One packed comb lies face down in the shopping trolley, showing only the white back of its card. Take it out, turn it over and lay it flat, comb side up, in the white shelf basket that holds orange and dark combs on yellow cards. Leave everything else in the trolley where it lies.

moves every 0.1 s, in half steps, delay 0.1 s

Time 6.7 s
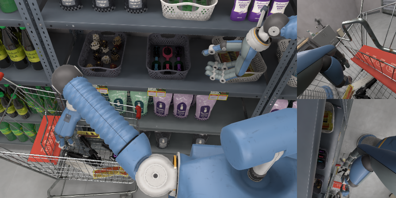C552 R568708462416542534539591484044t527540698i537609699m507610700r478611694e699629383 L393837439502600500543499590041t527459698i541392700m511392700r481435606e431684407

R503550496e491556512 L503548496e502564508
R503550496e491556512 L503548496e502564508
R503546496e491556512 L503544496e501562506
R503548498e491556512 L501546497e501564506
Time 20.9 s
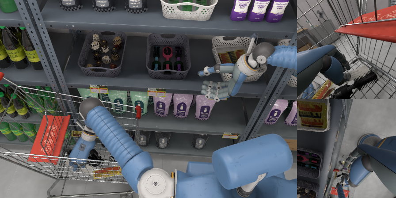C552 R568737462416542534539591484044t527540698i537609699m507610700r478611694e698658382 L392900433484599498536508593016t527446697i541406699m511401699r482435599e442741422

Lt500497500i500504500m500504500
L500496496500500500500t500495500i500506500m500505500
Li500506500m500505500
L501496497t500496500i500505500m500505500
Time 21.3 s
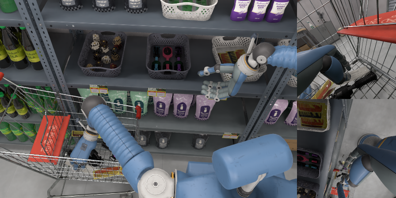C552 R568737462416542534539591484044t527540698i537609699m507610700r478611694e698658382 L392899433482598498537509593008t527443698i542412700m511406700r482435607e443740422

Lt500496500m500505500
Lt500506500i500489500m500495500
L498496497501504497500t500515500i499484501m500485500
L495498496501508493500t500517500i500480500m500483500
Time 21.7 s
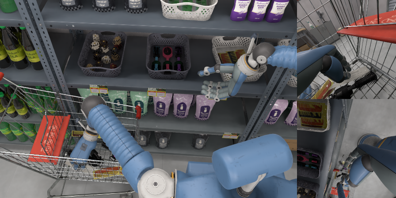C552 R568737462416542534539591484044t527540698i537609699m507610700r478611694e698658382 L392899433482598498537508593010t527443698i542410700m511406699r482435607e443740422

L491498496501512490500i500487499
L489500497502514487500
L488500500501514486500i500497500
L488502500501514486500
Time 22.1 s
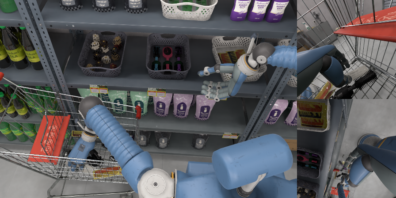C552 R568737462416542534539591484044t527540698i537609699m507610700r478611694e698658382 L391900432488599500544506590039t527457698i542393699m511392700r482435607e439739419

L488504500502512487500
L492508498502510492500
L495514496502506495500
L501518497
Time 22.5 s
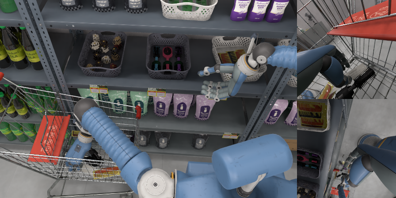C552 R568737462416542534539591484044t527540698i537609699m507610700r478611694e699658382 L389902433496600501550502587040t527458698i542392700m511392700r482435607e435740416

L502516499
L502510499
hold
L502498499
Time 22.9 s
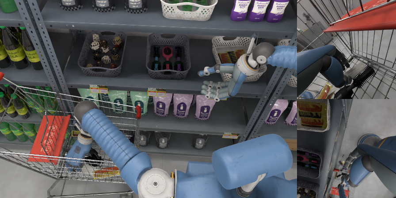C552 R568737462416542534539591484044t527540698i537609699m507610700r478611694e698658382 L389905433497600500551501586040t527458698i542392700m511392700r482435607e436742416

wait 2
L502496499
L503498501501500502500
hold
L503500501
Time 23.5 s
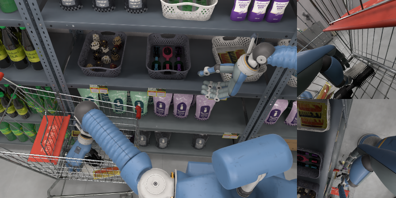C552 R568737462416542534539591484044t527540698i537609699m507610700r478611694e698658382 L389906433496600501551501586040t527458698i542392700m511392700r482435607e436743417

L502502499
L502504499
L502504499
L501504497
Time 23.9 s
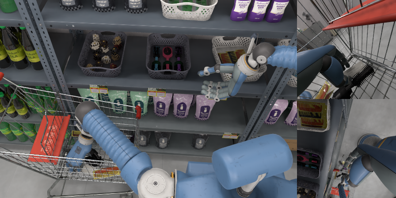C552 R568737462416542534539591484044t527540698i537609699m507610700r478611694e698658382 L389907433496600501551501586040t527458698i542392700m511392700r482435607e436744417

L499504498
L501504497
L501494497
Lt500501500
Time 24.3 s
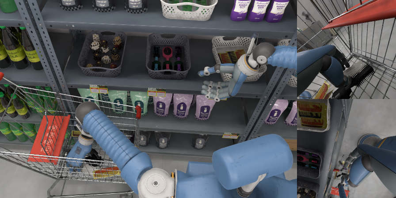C552 R568737462416542534539591484044t527540698i537609699m507610700r478611694e698658382 L390907433496600502551501586039t527457698i542392700m511392700r482435607e436745417

hold
hold
Lt499501501
hold
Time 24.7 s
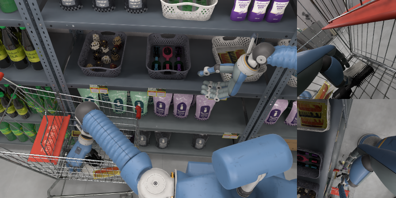C552 R568737462416542534539591484044t527540698i537609699m507610700r478611694e698658382 L389907433496600501551501586040t527458698i542392700m511392700r482435607e436744417

Lt500496500i500505500m500505500
Lt500494500
Lt500494500i500505500m500505500
Lt500494500i500505500m500501500
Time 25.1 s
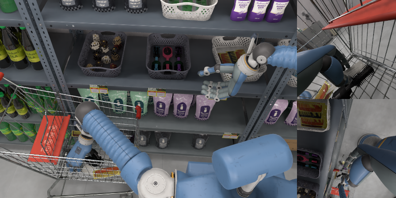C552 R568737462416542534539591484044t527540698i537609699m507610700r478611694e698658382 L389907433496600501551501586033t527454699i542396700m511396700r482435607e436744417

Lt500494500i500501500
Lt500498499i500502499m500502499
Lt500495498i499504499m500504499r500500498
Lt500492497i499505498m500506498r500500495
Li499505499
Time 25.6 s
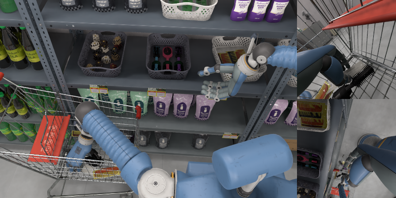C552 R568737462416542534539591484044t527540698i537609699m507610700r478611694e698658382 L389907433496600501551501586031t527454698i542398700m511396700r482435604e436744417

Lr500500495
Lr500500495
hold
Lr500499496
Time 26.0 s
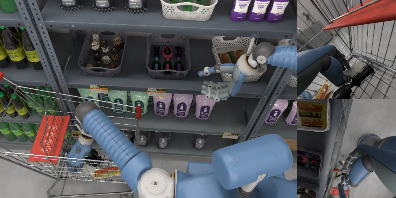C552 R568737462416542534539591484044t527540698i537609699m507610700r478611694e698658382 L389907433496600501551501586029t527453698i541401699m511395700r482435598e436744417

Lr500499496
L502500499
Lr500499496
hold
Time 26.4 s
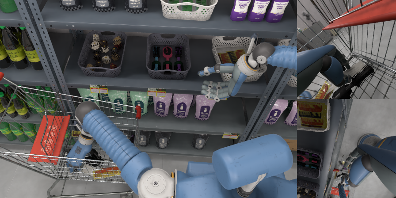C552 R568737462416542534539591484044t527540698i537609699m507610700r478611694e698658382 L389907433496600501551501586029t527453698i541401699m511395700r481434593e436744417

Lr500498497
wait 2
L501496497
L501496497501500502500
L501492497502498503500
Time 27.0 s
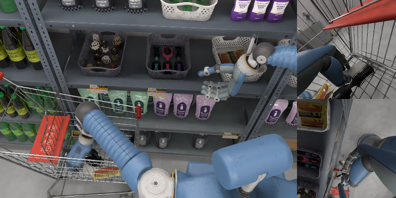C552 R568737462416542534539591484044t527540698i537609699m507610700r478611694e698658383 L389907433495600501550501586029t526453698i541401699m511395700r481432591e436744417

L503488498501498506500
L505484497499498507500
L508482498497500511500
L506480499498500513500
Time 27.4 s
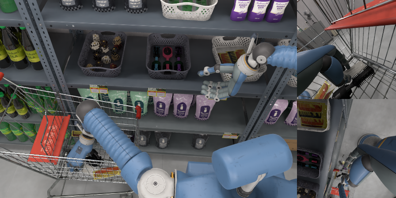C552 R568737462416542534539591484044t527540698i537609699m507610700r478611694e698658382 L390905433491600501550503587028t526453698i541402699m511395701r481432591e438743419

L507480501498500513500
L507480501498498513500
L506480499496498514500
L506482499497500511500
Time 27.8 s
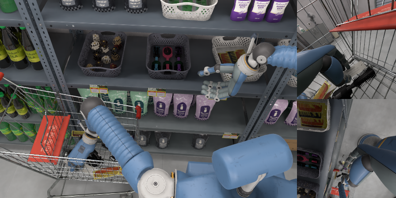C552 R568737462416542534539591484044t527540698i537609699m507610700r478611694e698658382 L390903433483599500549508587028t526453698i541402699m511395701r481432591e443742422

L505486497498500508500
hold
hold
hold
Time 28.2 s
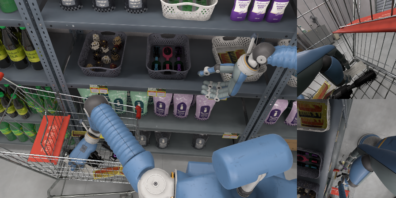C552 R568737462416542534539591484044t527540698i537609699m507610700r478611694e698658382 L390901433480598499548511587028t526453698i541402699m511395701r481432591e445742424

hold
L504490500500500504500
L505484502501502506500
L511478503503504510500
L511474503503504514500
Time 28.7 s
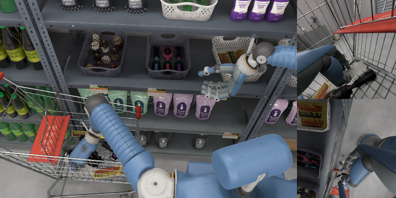C552 R568737462416542534539591484044t527540698i537609699m507610700r478611694e698658382 L391900433478597499549512587028t526453698i541402699m511395701r481432591e447740425

L513472502504504516500
L511472503503504517500
L508474507503506514500
L508476510506510510500
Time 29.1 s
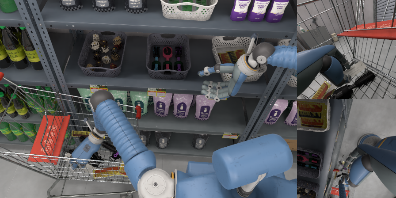C552 R568737462416542534539591484044t527540698i537609699m507610700r478611694e698658382 L392896434469595503550514586028t526453698i541402699m511395701r481432591e454737429

L503480510507512508500
L503480510506514506500
L500480512506514506500e535494517
L501482513506514506500
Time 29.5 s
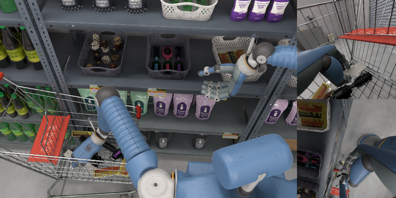C552 R568737462416542534539591484044t527540698i537609699m507610700r478611694e698658382 L392893437465593509556513582028t526453698i541402699m511395701r481432591e460734432

L502482515506516503500
L501484518505516502500
L499484519504516500500
L499486519504516500500
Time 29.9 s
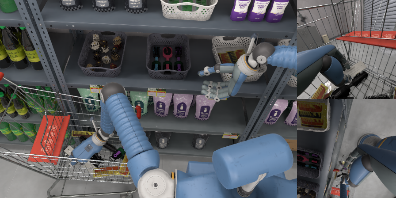C552 R568737462416542534539591484044t527540698i537609699m507610700r478611694e698658383 L392891440465592516563511577028t526453698i541402699m511395701r481432591e465732434

L499486519505516497500
L499486519505516497500
L497484520506516499500
L500482521503516498500
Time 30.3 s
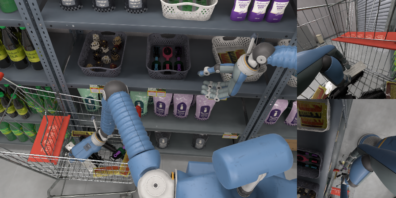C552 R568737462416542534539591484044t527540698i537609699m507610700r478611694e698658383 L392889444468592523571507570028t526453698i541402699m511395701r481432591e467729435

L501474522501516497500
L501466527498514497500
L502460529498514497500
L500460530496514497500
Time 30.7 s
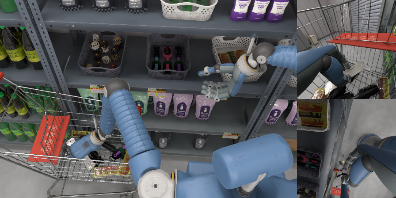C552 R568737462416542534539591484044t527540698i537609699m507610700r478611694e698658383 L392886449472593526577505563028t526453698i541402699m511395701r481432591e468724435

L499466523496512497500
L501470518496512497500
L511468508499514498500e517478502
L520458498502520499500e532466505
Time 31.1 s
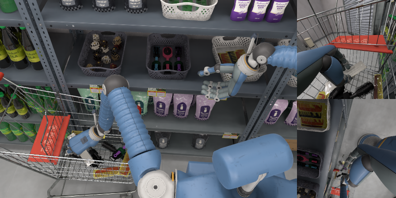C552 R568737462416542534539591484044t527540698i537609699m507610700r478611694e698658382 L392880454476594526582505557028t526453698i541402699m511395701r481432591e468718434

L532444491503528501500e559458511
L538430486503534501500e547444501
L544422480502538499500e510424481
L546418479502540499500e470414459
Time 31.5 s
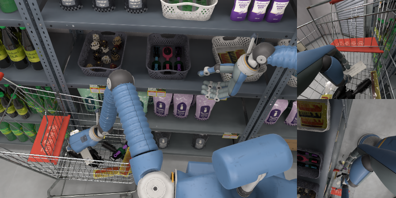C552 R568737462416542534539591484044t527540698i537609699m507610700r478611694e698658382 L398871453482593531591504541028t526453698i541402699m511395701r481432591e474708433

L549418482503544496500e451410445
L551418485503544498500e447412438
L558416493503546498500e452414435
L564414501503546498500e464416435
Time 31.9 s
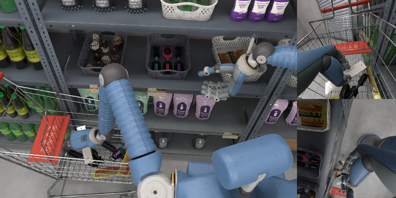C552 R568737462416542534539591484044t527540698i537609699m507610700r478611694e698658383 L406857450491593536599503516028t526452698i541402699m511395701r481432591e465691422

L570414511504546495500e476418436
L573414516504546495500
L578414521503546498500
L579414522503546498500
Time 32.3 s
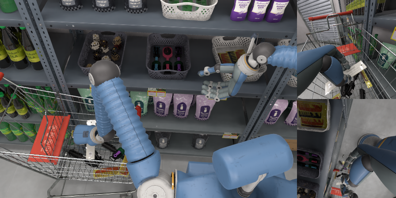C552 R568737462416542534539591484044t527540698i537609699m507610700r478611694e698658383 L420843452503592538599501488028t526452698i541402699m511395701r481432591e463676411

L580414524503546498500
L580412524505546497500
L580412524505546497500
L580414524503546498500
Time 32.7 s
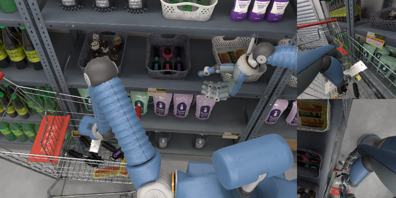C552 R568737462416542534539591484044t527540698i537609699m507610700r478611694e698658383 L434828456515592537592501462028t526453698i541402699m511395701r481432591e463662397

L578414525503546498500
L578412525503546498500
L579412527504546495500
L581412526504546495500
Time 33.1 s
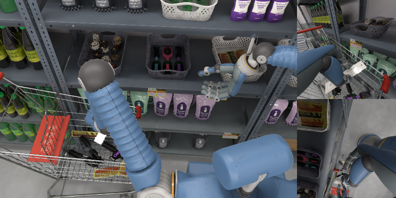C552 R568737462416542534539591484044t527540698i537609699m507610700r478611694e698658383 L449814460525591533579501438028t526453698i541402699m511395701r481432591e462652382

L581414526505546497500
L579414527505546497500
R501498497 L571424525505542497500
R497500499 L560434521505536497500e450506434
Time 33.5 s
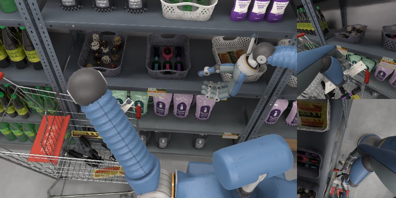C552 R568737462416542534539591484044t527540698i537609699m507610700r478611694e698658383 L463800464535590526559500419028t526453698i541402699m511395701r481432591e457647365

R494502501 L552446519503532498500e473504465
R492502502 L549452518503530498500e498498488
R490504503 L547454519503528498500e513494502
R490504503 L548454517503526498500e517494506
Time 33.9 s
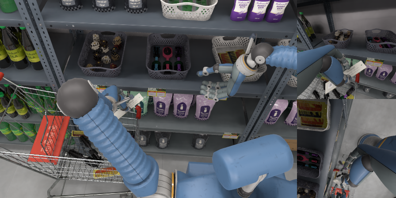C552 R567738462416542534539591484044t527540698i537609699m507610700r478611694e696658384 L473791467540589520542501409028t526452698i541402699m511395701r481432591e456645359

R488504502 L548454517503526498500e517494509
R486504503 L551452517503528498500e516496512
R484506504 L551452517503530498500e521494518
R484508504 L554450518503530498500e551486533
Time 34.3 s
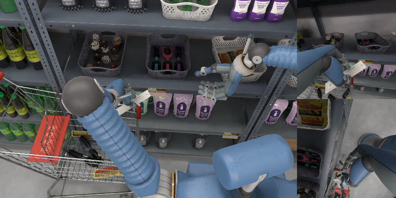C552 R564739463416542534539591484044t527540698i537609699m507610700r478611694e694658386 L482784470544589514527502404028t526453698i541402699m511395701r481432591e460643359

R482508505 L565444521503534498500e600478561
R481508506 L575438524503540498500e639476581
R477510508 L585432526503544496500e628486577
R475510509 L589430524503546496500e591498561
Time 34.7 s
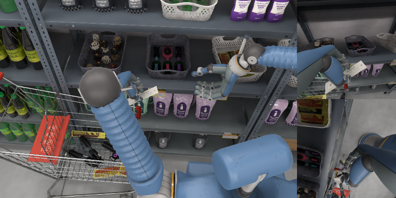C552 R560741465416542534539591484044t527540698i537609699m507610700r478611694e690658388 L493775473547588506505504400028t526452698i541402699m511395701r481432591e480638368

R473510508 L587430525503546496500
R472510507 L585428526503546496500
R474510507 L586428527504546495500
R477510508 L586428527504544495500
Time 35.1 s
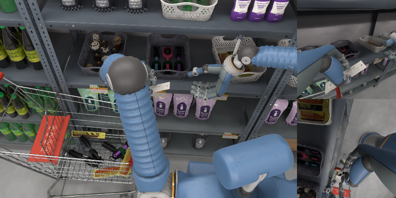C552 R555743467416542534539591484044t527540698i537609699m507610700r478611694e685659391 L508763477547588493478504403028t526452698i541402699m511395701r481432591e491638374

R482510505 L574440523505538497500e509516541
R486506503 L557452516505528497500
L534470508503516496500
R497498499
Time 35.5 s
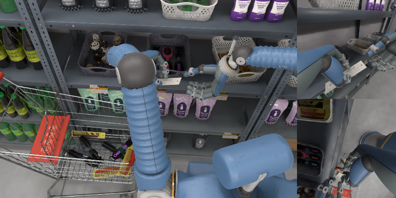C552 R552745469416542534539591484044t527540698i537609699m507610700r478611694e682659393 L519754480545588484457506410028t526452698i541402699m511395701r481432591e494639378

hold
hold
hold
L502496499502500499500
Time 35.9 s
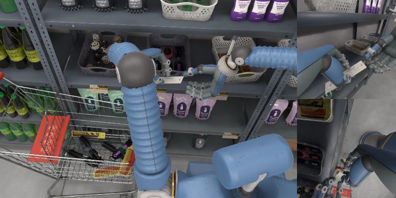C552 R551746469416542534539591484044t527540698i537609699m507610700r478611694e682659393 L520753481546587483455507411028t526452698i541402699m511395701r481432591e493640379

R503496496 L503496498502500499500
hold
R504496495
L501496497
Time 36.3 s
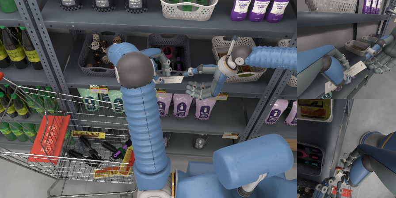C552 R552745469416542534539591484044t527540698i537609699m507610700r478611694e682659393 L521753481547587484456507411028t526452698i541402699m511395701r481432591e493640379

hold
hold
R501496497
R499498498t500504500i500498500m500496500r500497500
R478508510t500505500i500496500m500494500r500495500
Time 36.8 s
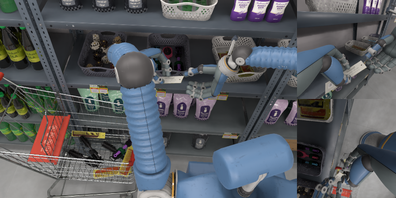C552 R552745469416542534539591484044t527540698i537609699m507610700r478611694e682659393 L520753481547587484456508411028t526452698i541402699m511395701r481432591e493640379

R455522523t500505500i500496500m500494500r500495500
R437532531t500504500i500496500m500494500r500495500
R431536529500500500500t500504500i500496500m500494500r500495500
R445528521500500500500t500504500i500496500m500494500r500495500e437522535
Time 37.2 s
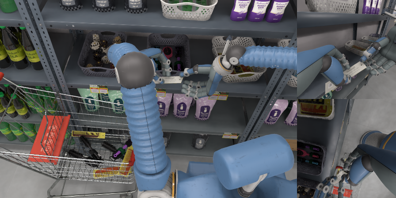C552 R544750473416543533540590484031t527546698i537604699m507602700r478604694e672662399 L520753481547587484456508411028t526452698i541402699m511395701r481432591e493640379

R461518513t500504500i500496500m500494500r500495500
R482506505t499504500i500496500m500494500r500495500
R493500499t499504500i500496500m500494499r500495500
Rt500504500i500496500m500494499r500495500
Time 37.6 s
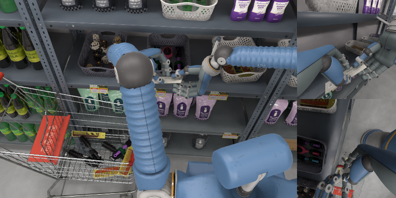C552 R537753475416543533540590484020t527551698i537599700m507594700r478597694e667663401 L520753481547587484456508411028t526452698i541402699m511395701r481432591e493640378

Rt500504500i500496500m500495500r500495500
Rt500504500i500496500m500496500r500495500
Rt500504500i500495500m500495500r500495500
Rt500505500i500495500m500496500r500495500
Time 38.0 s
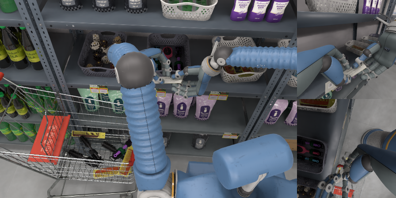C552 R537753476416543533540590484009t527556698i537594700m507588699r478591694e666663401 L520753481547587484456507411028t526452698i541402699m511395701r481432591e493640378

Rt499500500i500495500m499500500r500495500
Rt500499500i500495500m500501500r500496500
Ri500495500
Rt500502500i500499500m500499500r500497500
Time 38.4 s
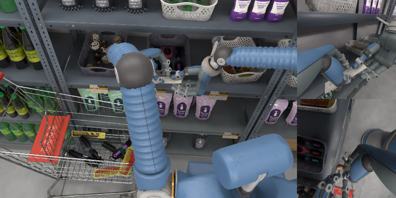C552 R537753476416543533540590484006t526556698i537588700m507587700r478585694e666663401 L520753481547587484456507411028t526452698i541402699m511395701r481432591e493640378

Rt500508498i500499499m500497499r500497500
Rt501512497i500496498m500496498
Rt501514496i500494498m501495498 Lm500506498r500499499
Lt501499499i501494500m500501498r500500502
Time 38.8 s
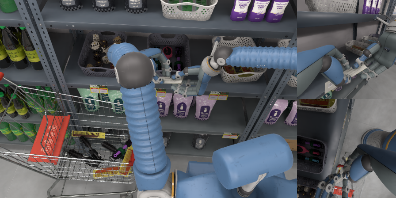C552 R537753476416543533540590484002t526559698i537587699m507587700r478582694e666663401 L520753481547587484456507411028t526452698i541402699m511395701r481432591e493640378

Ri499494498m500494498 Lt501512500i501483501m500490499r500502508
Lt500521501i500478501m500488499r500504514
Rm500495498 Lt500521501i500480500m500482500r500503512
Li500489500r500501508
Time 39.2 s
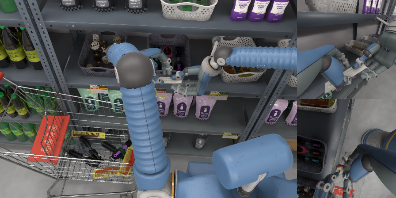C552 R537753476416543533540590484001t526559698i536587699m507585700r478582694e666663401 L520753481547587484456507411058t526467698i542383700m511384700r482435601e493640378

hold
hold
hold
hold
